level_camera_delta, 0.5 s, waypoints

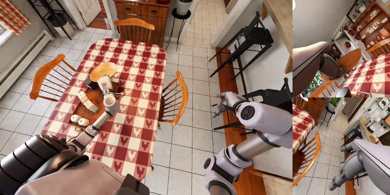R 357 465 153, 0 100 0, 50 0 87, 96, tips 15 -12 123, 26 105 124, 5 106 125, -16 106 122, -40 102 103. L -279 606 409, -28 64 72, 23 77 -59, 0, tips 15 -34 123, 21 -49 123, 5 -46 123, -11 -44 120, -29 -52 109. Base. Head 30 67. Camera 1632, 0 92 39, 100 0 0

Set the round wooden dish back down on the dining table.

R500499501t500500500i500500500 L500497501501500501500t504466483i498521488m500505497r500502499l501503499 B623562435 E500499
